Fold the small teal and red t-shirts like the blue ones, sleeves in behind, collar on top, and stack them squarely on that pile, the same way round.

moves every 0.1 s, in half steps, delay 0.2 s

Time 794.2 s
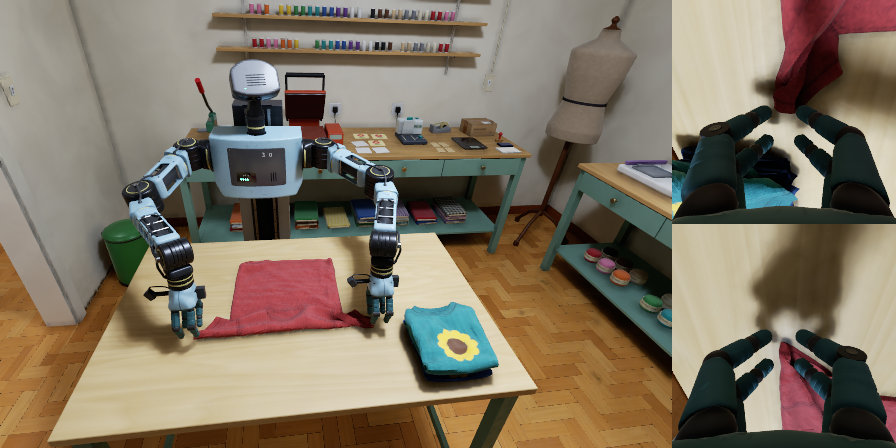C532 R413687419504599485486515598023t519480631i519520631m481520631r481480631e365630489 L539686435502599485489515598025t519520631i519479631m481480631r481520631e542624520

R510442520507486504500 L483442515508514500500
R514450521510484503500 L478450516508514500500
R513462519508488502500 L479462514507512498500
R508478513 L486476510
L492488506
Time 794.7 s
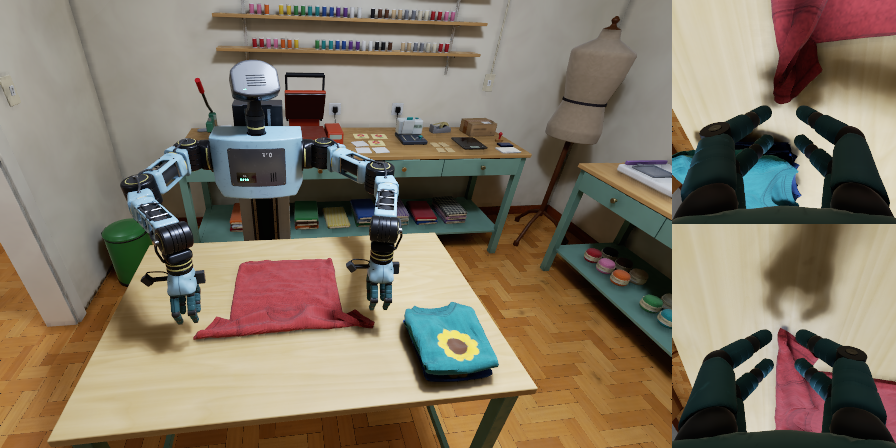C532 R414675421502599489478511597023t519480631i519520631m481520631r481480631e366624488 L537675437501599489496511599025t519520631i519479631m481480631r481520631e542620520

hold
R499498504
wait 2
L497498503
R494500505 L494498505 B501501500
R491500508 L491498508 B503502500
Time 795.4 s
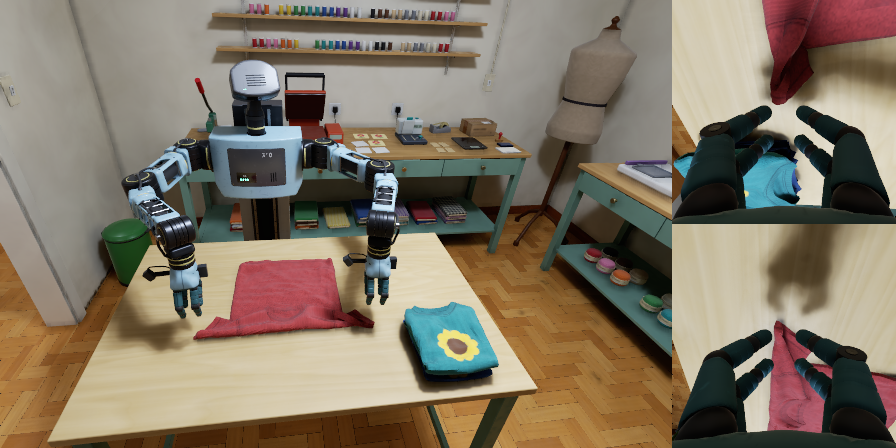C532 R416673423501600491475509597023t519480631i519520631m481520631r481480631e368623488 L536672438502600491499509600025t519520631i519479631m481480631r481520631e541619520

R488500511 L488498511 B505504500
R485500514 L486500512 B506505501
R482498517 L484500516e506494506 B507506501
R479498521 L481498519 B509507501
R476498524 L476498522 B510508501
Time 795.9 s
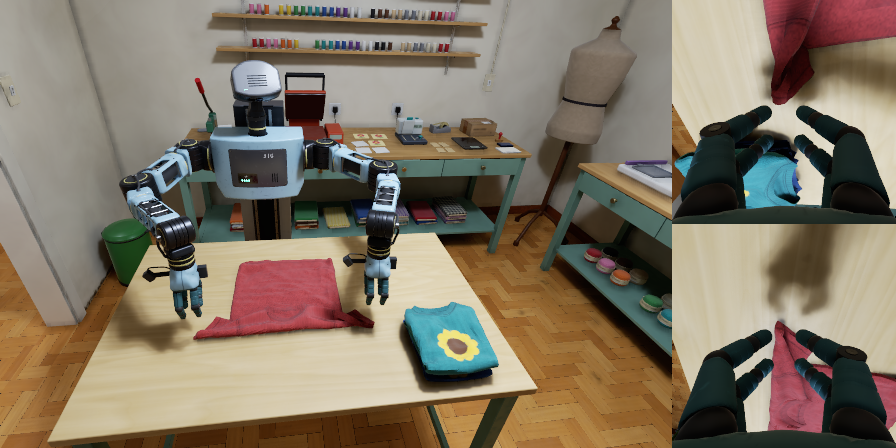C532 R416673422501600491475509596023t519480631i519520631m481520631r481480631e367623487 L536672438502600491499509600025t519520631i519479631m481480631r481520631e544619519

R473500525 L472498523 B511508501
R471500526 L471500526 B512509501
R468498530 L468498528501502503500 B513510501
R468498530 L468498528 B513510501
R467498532 L468500528 B513510501
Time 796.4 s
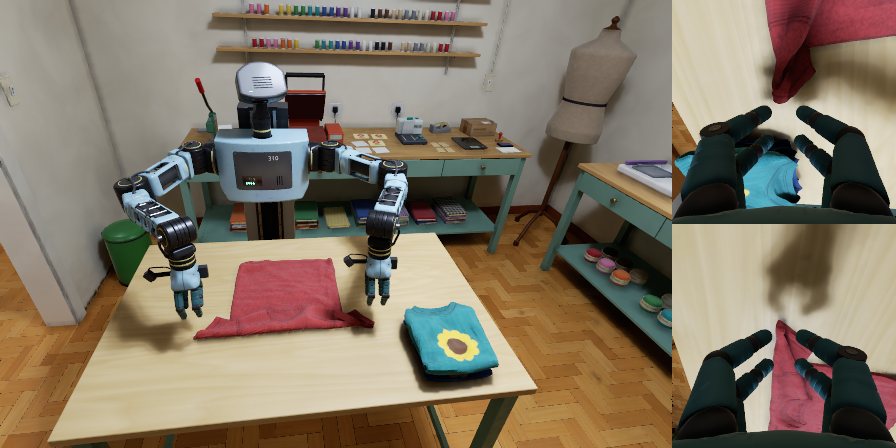C532 R416673422502600491475509596023t519480631i519520631m481520631r481480631e364624484 L536672438502600491499509600025t519520631i519479631m481480631r481520631e552618518

R465500531 L466498529 B513510502
R465500533 L466498529 B513511502
R467500532 L468498530 B513510501
R470498530502502501500 L468498528 B513510501
R470498528 L471498526 B512509501
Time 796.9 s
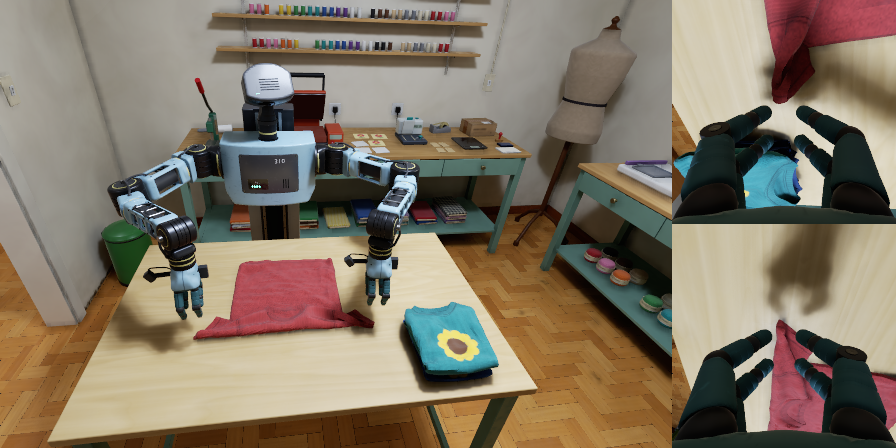C532 R416673422502600491474509596023t519480631i519520631m481520631r481480631e361624481 L536672438501600491499509600025t519520631i519479631m481480631r481520631e561618515

R471498526e469494518 L471498525 B511509501
R473498525 L474498523 B510508501
R476498524 L476498522 B509507501
R479500521500500500500 L479500519500502500500 B508506501
R480500517 L483500515 B507505501
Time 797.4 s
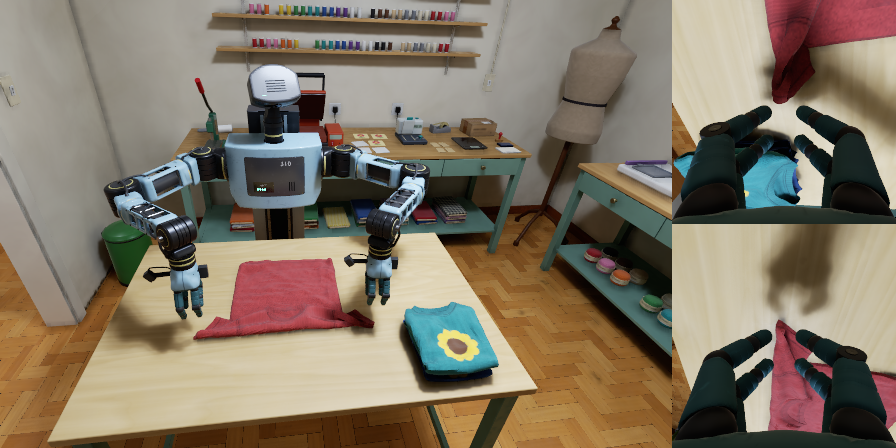C532 R416672422501600491475509596023t519480631i519520631m481520631r481480631e360624479 L536672438501600491499509600025t519520631i519479631m481480631r481520631e568618512

R486500512 L486498512 B505504500
R491498510 L489498509 B503503500
R493498508 L493498508
hold
hold
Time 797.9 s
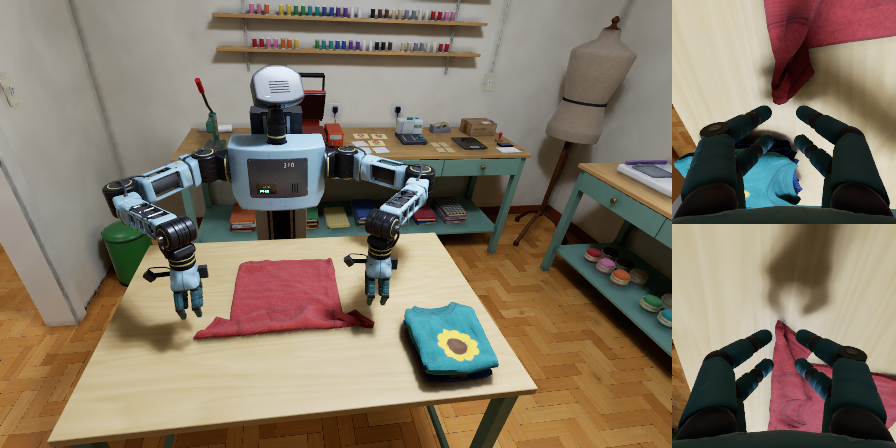C532 R416673422501600491475509596023t519480631i519520631m481520631r481480631e359624479 L536672438501600491499509600025t519520631i519479631m481480631r481520631e571618511

hold
hold
hold
R505500506500498500500 L492500504500502500500
R512502510500496500500 L484502505500504500500
R524506516502492501500 L466506508502510501500
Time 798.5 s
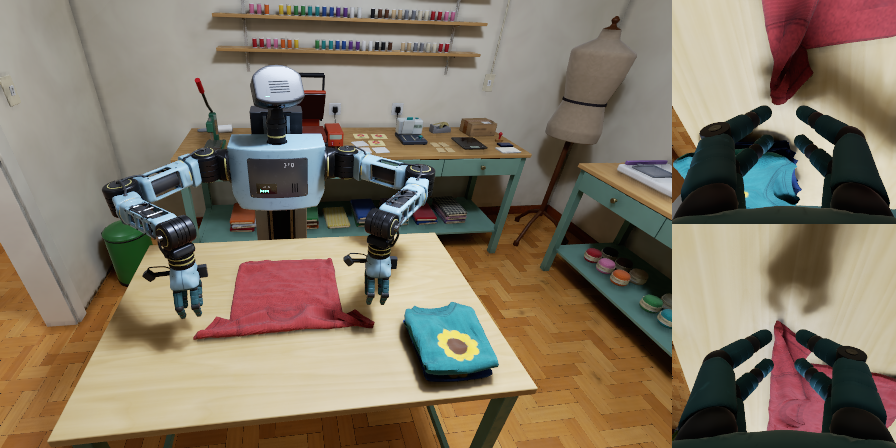C532 R416673422501600492475509596023t519480631i519520631m481520631r481480631e359624479 L536672438501600491499509600025t519520631i519479631m481480631r481520631e572618511

R537510522504488501500 L451510510503514499500
R548514528504486501500 L436514511504518499500
R554514529504484501500 L429514513504520499500
R555516532504482501500 L424516514504520499500
R557516533504482501500 L424516514504520501500
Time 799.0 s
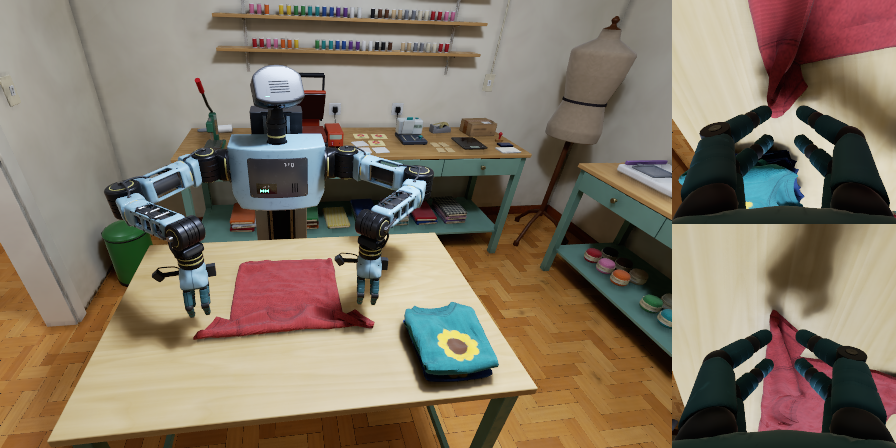C532 R421674426501600493469507595023t519480631i519520631m481520631r481480631e361625478 L529674440501600493506507600025t519520631i519479631m481480631r481520631e570619508

R557516533504482501500 L422516513504520501500
R557514533504482501500 L424516514506520502500e463504463
R557514533504482501500 L422516513506522500500e463498465
R557516533504482501500 L424516514504522499500e461500465
R553516531504484501500 L427514513504520499500
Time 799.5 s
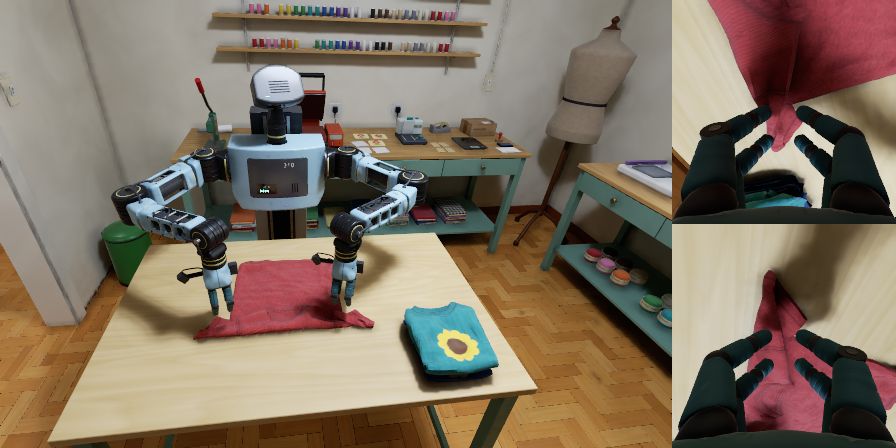C532 R433678432501600496457504590023t519480631i519520631m481520631r481480631e367627474 L513678442500600496521504598025t519520631i519479631m481480631r481520631e564620502

R549514530504484501500 L433514513504518501500
R538510525504488499500 L448510511504514501500
R526506517503490499500 L464506508502510501500
R514502509 L481502507
R507500504500498500500
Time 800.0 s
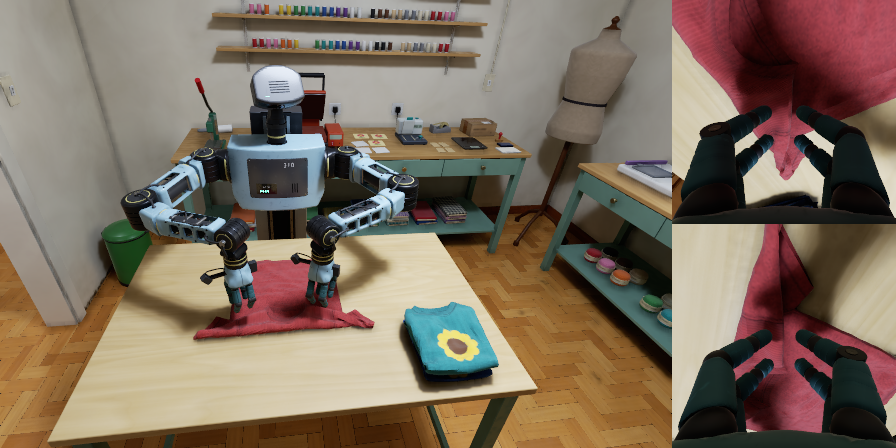C532 R444681438500600499447501585023t519480631i519520631m481520631r481480631e375628471 L498681445500600500534500594025t519520631i519479631m481480631r481520631e556621495

hold
L499500502
hold
hold
hold
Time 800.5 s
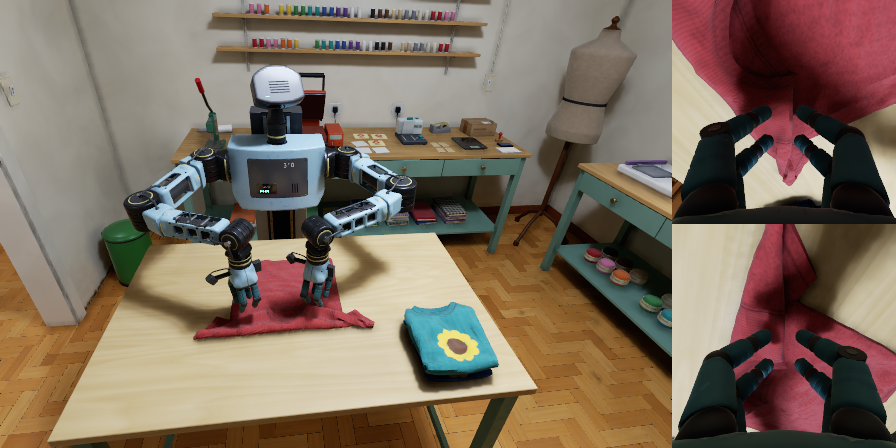C532 R446681439500600500445500583023t519480631i519520631m481520631r481480631e376629470 L496681445500600500537500593025t519520631i519479631m481480631r481520631e555621494

R500508500 L501508504
R501518498 L502518507
R503532497 L504530508
R503538497e509510499 L504538508
R505542497 L502542507
R503542499 L500542506
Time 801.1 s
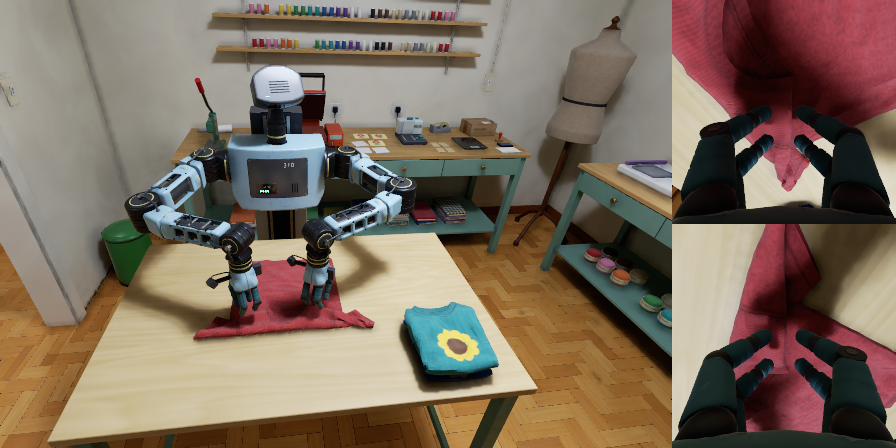C532 R446685438500600500445500583023t519480631i519520631m481520631r481480631e377630470 L496685446500600500537500593025t519520631i519479631m481480631r481520631e555623494

R502536501 L499536504
R499528502 L499528504
R499518502 L499516502
hold
hold
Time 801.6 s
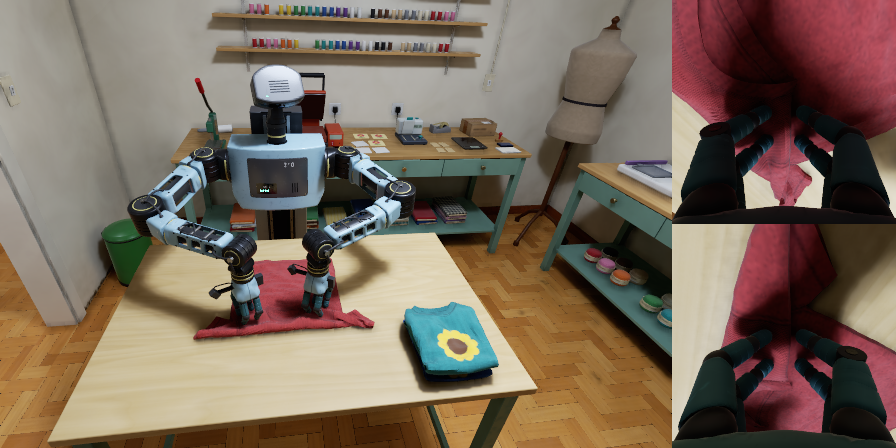C532 R447693437500600500445500583023t519480631i519520631m481520631r481480631e378633470 L496693447500600500537500593025t519520631i519479631m481480631r481520631e555626494

Ri500499500m500498499r500501500 Lr500499500
Rt500505498i500491497m500491497r500508497 L499500502t500494498i500509497m500509497r500491497
Rt500510496i500484494m500484494r500516494 Lt500488496i500517494m500517494r500482493
Rt500513495i500481492m500480492r500519492 Lt500485494i500522491m500522491r500478490
Rt500512496i500483492m500482492r500518492 Lt500487495i500520491m500520491r500480491
Rt500509497i500487494m500486494r500514494 Lt500493498i500511496m500513495r500488495
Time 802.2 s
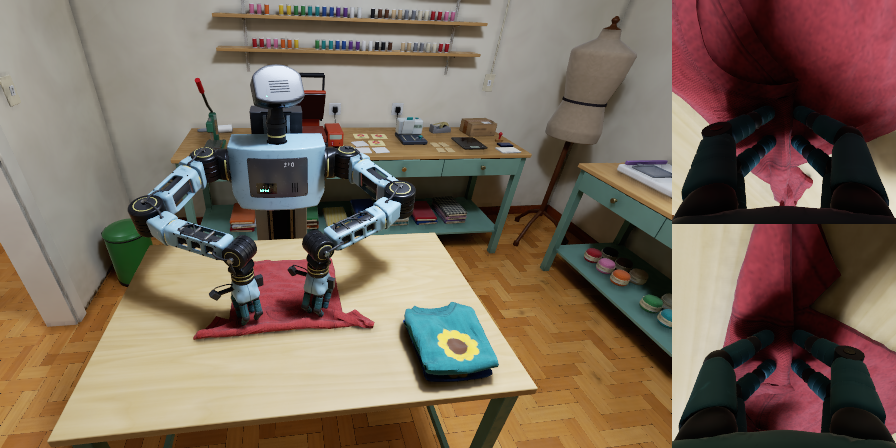C532 R447693437500600500445500583013t519484629i519513629m481513629r481486629e378633470 L496693446500600500537500593013t519515629i519486629m481486629r481513629e555627494

Ri500488495 Lt500495499i500508497m500511496r500489496
Rt500509497i500486494m500485493r500515493 Lt500494498m500512495r500488495
Rt500512495i500483491m500481490r500519490 Lt500492497i500512495m500515493r500485493
Rt500514493i500480488m500478487r500522487 Lt500490496i500514493m500517491r500483491
Rt500517491i500476484m500474483r500526484 Lt500488495i500518491m500521489r500479489
Rt500520489i500472481m500470479r500530480 Lt500482491i500525484m500528482r500472482
Ri500471480r500530479 Lt500481489i500527482m500530480r500470480
Rr500531479 Lt500479488i500529480m500532478r500468478
Rt500521489m500469478 Li500529479m500532477r500468477
hold
hold
Rt500521488i500470479r500531478
Rm500468477
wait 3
R500492500500502500500 L500494500500498500500
R501486498500504500500 L501486498500496500500
R501476496500506500500 L501476496500494500500
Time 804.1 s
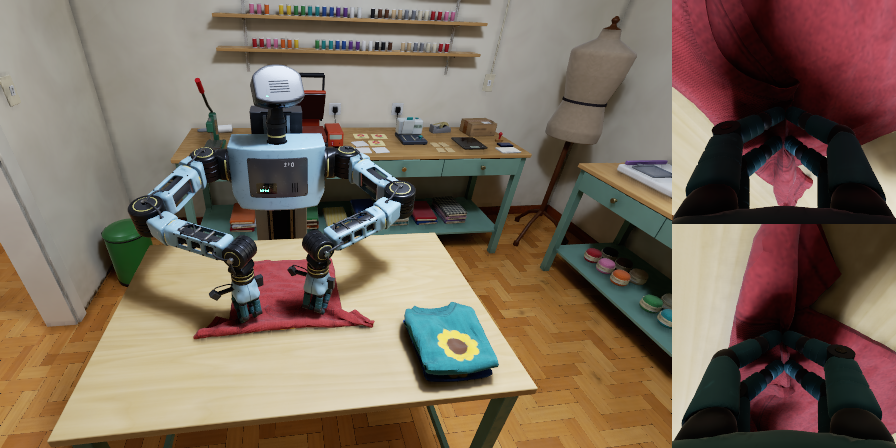C532 R447693437500600500445500583000t519491628i519506628m481507628r481493628e378633470 L496693446500600500537500593000t519508628i519494627m481492628r481507628e555627494

R501470496500508500500 L502470494500492500500
R500466494500508500500 L502466492500492500500
R500466494500508500500 L500466492500492500500
R500470494500508500500 L500470494500492500500
R501476496500508500500 L500476494
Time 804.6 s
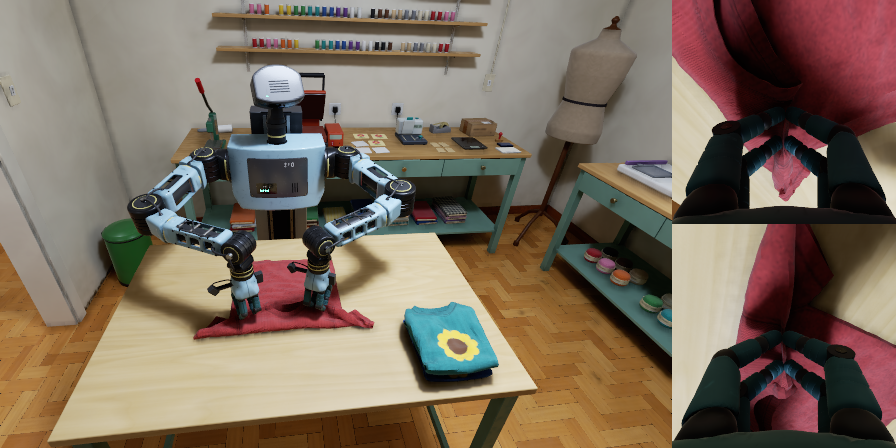C532 R447688436500600500449500586000t519491628i519506628m481507628r481493628e378631470 L497688445500600500532500595000t519508628i519494627m481492628r481507628e555625494

R501484498 L501486496500496500500
R500492500
L499498502500498500500
L499498502
hold
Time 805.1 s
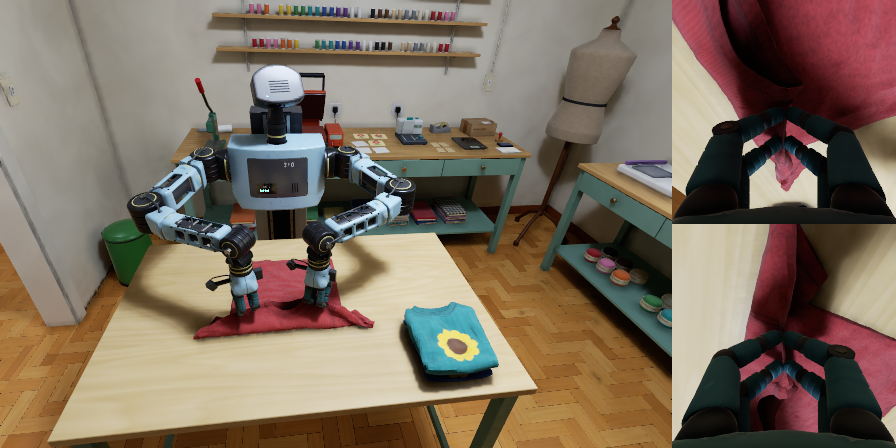C532 R447684435500600500452500588000t519491628i519506628m481507628r481493628e379630470 L497684444500600500529500596000t519508628i519494627m481492628r481507628e554623494

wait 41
R501496498500502500500 L501494498500496500500
R500490492500508500500 L502490492500492500500
R502482482500516500500 L503482482500484500500
R504476474500522500500 L503476470498474499500
R506474462498530499500 L505472458498464499500e478486485
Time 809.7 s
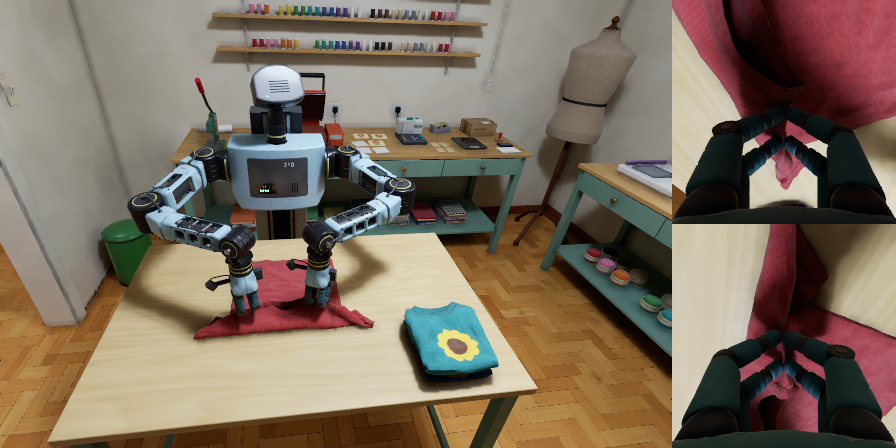C532 R447684434500600500454500589000t519491628i519506628m481507628r481493628e379630470 L497684443500600500526500597000t519508628i519494627m481492628r481507628e554623494

R506474454498536499500 L506472447498458499500e468486482
R505478449498540499500 L510476442500454500500e466488481
R504484447500542500500 L508482442500452500500e460494479
R507494444498542499500 L508492440497454501500m500532477e459496479
R508504442496542499500 L509504438496456501500
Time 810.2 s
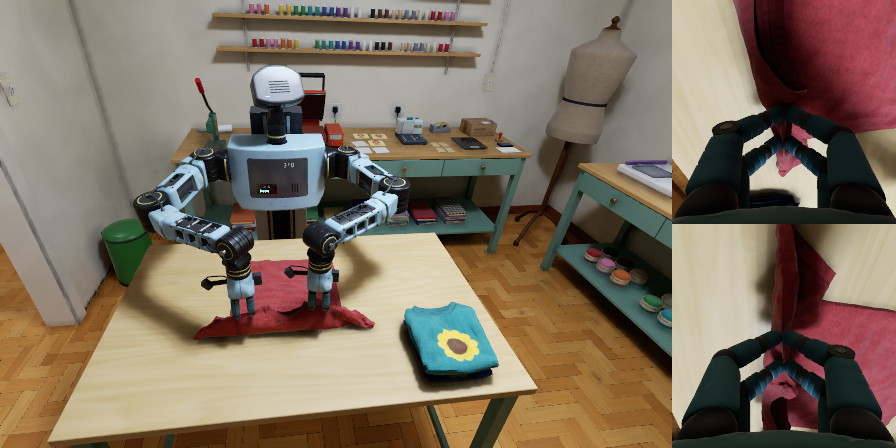C532 R448679425500600500476500597000t519491628i519506628m481507628r481493628e384628468 L498678433500600501499499600000t519508628i519494627m481492628r481507628e549621491

R506514441494542500500 L510514436494456500500
R505520443494540500500 L510522436494456500500
R506528447494538498500 L508528440494458500500
R507530450492536498500 L509532446492462500500
R506534456490530497500e540506500 L509536452490468499500
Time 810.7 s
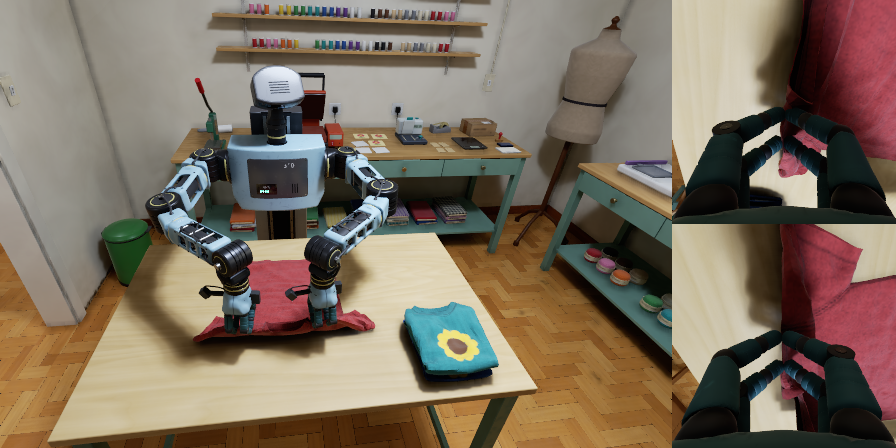C532 R450681412500600499507501600000t519491628i519506628m481507628r481493628e393627467 L500680419500600499466501594000t519508628i519494627m481492628r481507628e540621487

R506536462488524498500 L507538458488474498500
R503536470488518498500 L506540466488480498500
R503534478490514499500 L504536474490484499500
R502526486492512498500 L503528484492488500500
R500518494 L500520492
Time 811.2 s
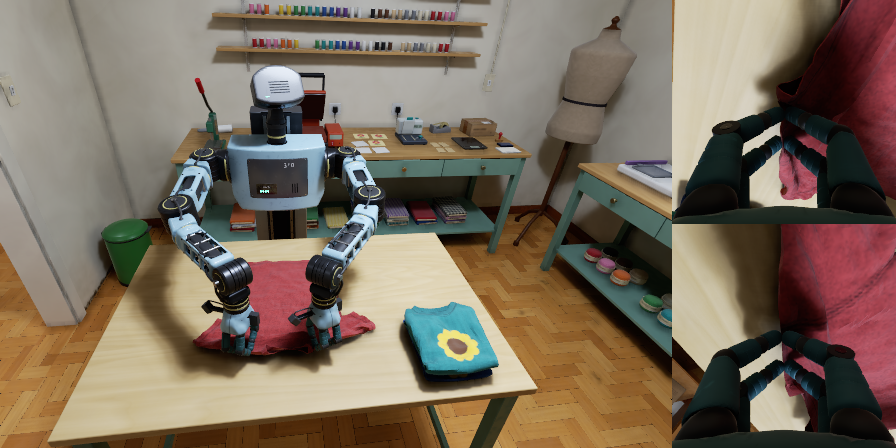C532 R451688403501600492526507596000t519491628i519506628m481507628r481493628e400629466 L501688409501600492448507585000t519508628i519494627m481492628r481507628e531625484

R501508498496504499500 L501510498496496499500
L499504502498498499500
R499500502
hold
hold
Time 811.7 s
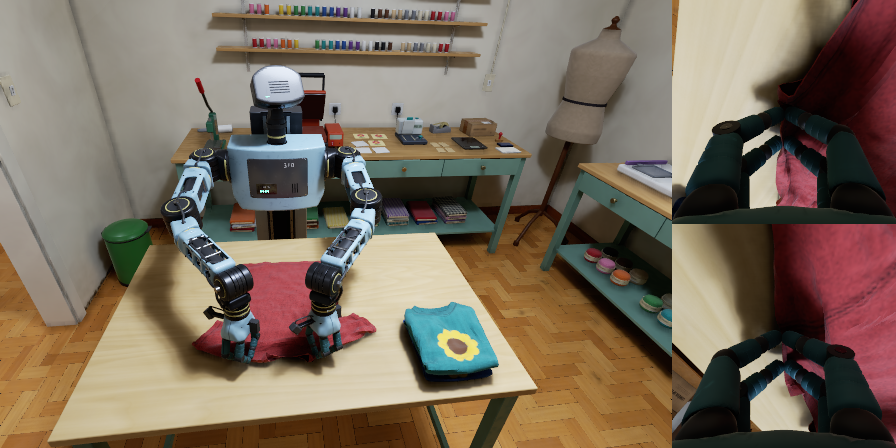C532 R451692401501599490530510595000t519491628i519506628m481507628r481493628e402631467 L502692407501599490444509582000t519508628i519494627m481492628r481507628e529628484

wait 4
L501498504
hold
hold
hold
R500502500 L502502501
R499504497 L501504498
R499502497 L501502498i500529480m500532478r500469478
R500498500t500520490i500473482m500471480r500529481 Lt500482490i500526483m500529481r500472481
